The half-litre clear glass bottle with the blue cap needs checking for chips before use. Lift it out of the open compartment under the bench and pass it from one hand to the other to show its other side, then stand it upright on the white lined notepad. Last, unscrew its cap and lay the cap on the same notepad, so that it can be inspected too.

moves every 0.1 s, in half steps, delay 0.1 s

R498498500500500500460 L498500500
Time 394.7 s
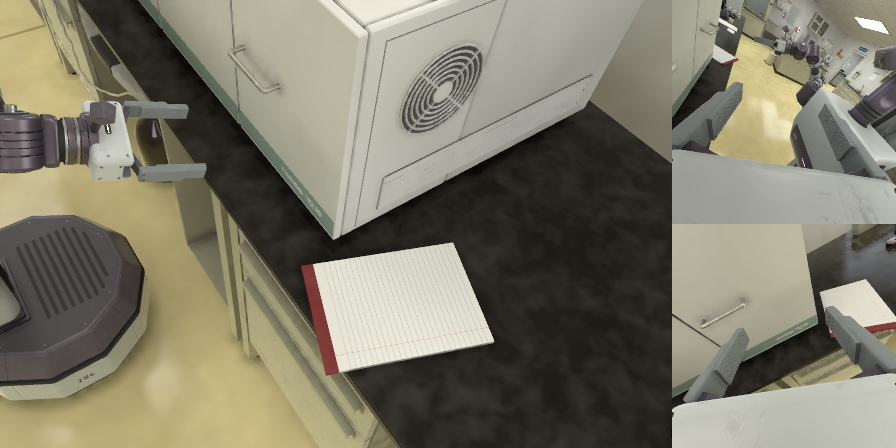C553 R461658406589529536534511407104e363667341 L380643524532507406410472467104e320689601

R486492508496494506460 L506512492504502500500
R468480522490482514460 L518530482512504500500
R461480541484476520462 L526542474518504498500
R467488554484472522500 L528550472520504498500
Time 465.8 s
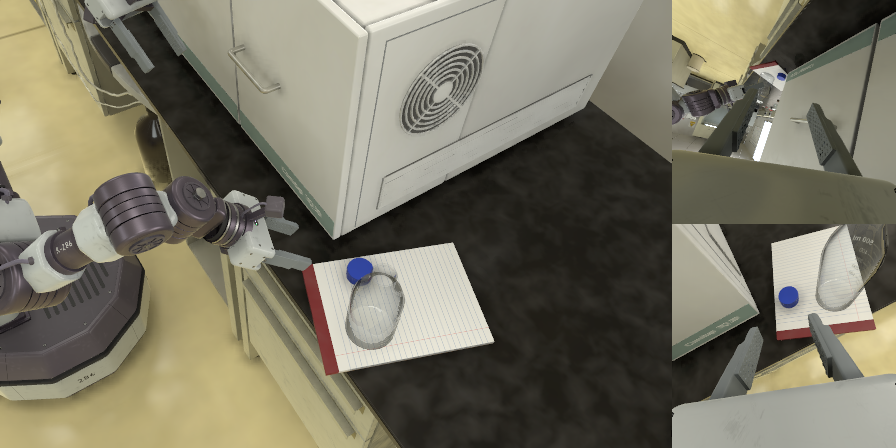C553 R503695385570567524532500405060e406679358 L442664455558565451557511581066e386630547

hold
hold
hold
hold
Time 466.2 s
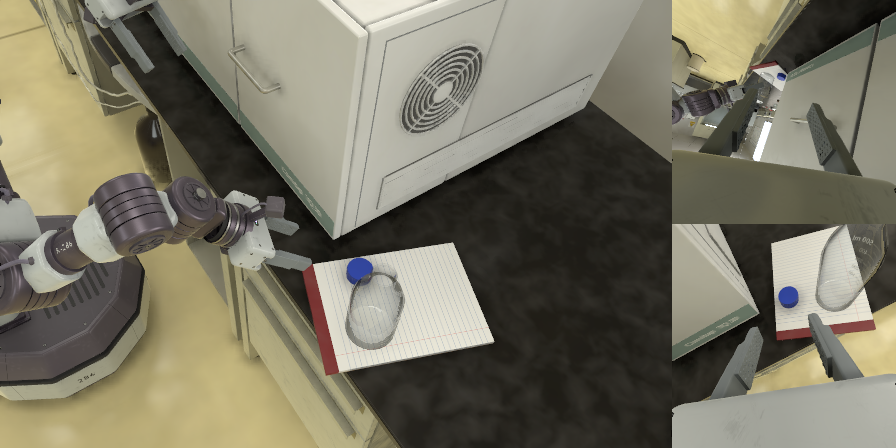C553 R503695385570567524532500405060e406679358 L442664455558565451557511581066e386630547

hold
hold
hold
hold
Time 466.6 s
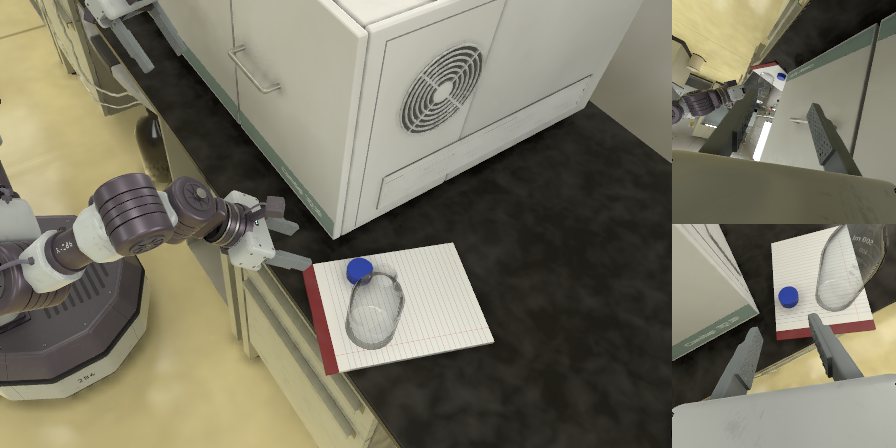C553 R503695385570567524532500405060e406679358 L442664455558565451557511581066e386630547

done
